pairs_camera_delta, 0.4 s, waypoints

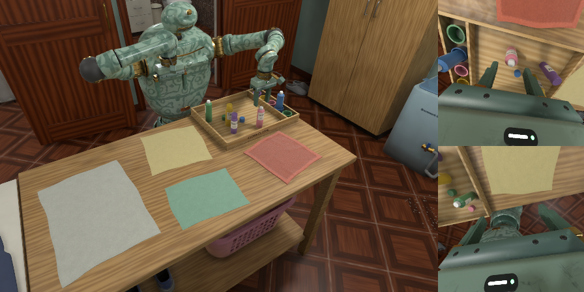R -203 -240 1195, 0 77 64, -85 34 -41, 110. L 193 -201 1253, 0 77 64, -84 34 -41, 54. Base. Camera 795, 0 -77 -64

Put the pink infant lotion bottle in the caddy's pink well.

R: position x=+0 y=+0 z=+0 | L: position x=+0 y=+53 z=+41 | base forward=+0 left=+0 turn_left=+0.0
